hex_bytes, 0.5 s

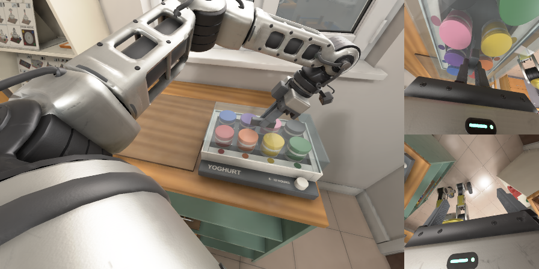R 395 161 -100, 0 100 0, 70 0 -72, 110. L 185 308 362, -42 90 9, -23 -2 -97, 16. Base. Head 46 45. Camera 445, 0 71 70, 100 0 0

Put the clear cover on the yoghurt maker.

8008008008008008000007E17FE78F8147EC81BEFA800800800800800
